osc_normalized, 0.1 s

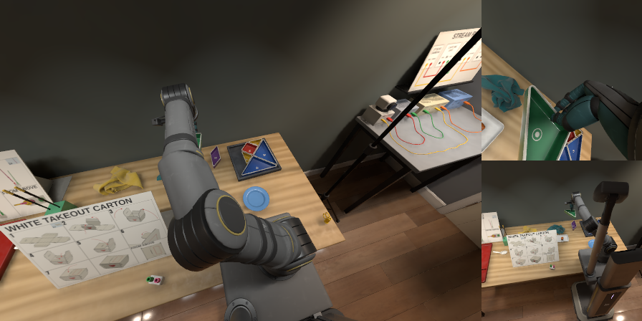R 490 190 336, -7 1 -100, 99 -10 -7, 0, tips 14 32 103, 18 42 105, 2 41 104. Base. Camera 12 137 749, 59 -17 -79, -27 -96 0

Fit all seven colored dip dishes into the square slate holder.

[0.000, 0.000, 0.000, 0.000, 0.000, 0.000, 1.00, 0.000, 0.000, 0.000, 0.000, 0.000, 0.000, 0.000, 0.000, 0.000, 0.013, -0.024, 0.000]
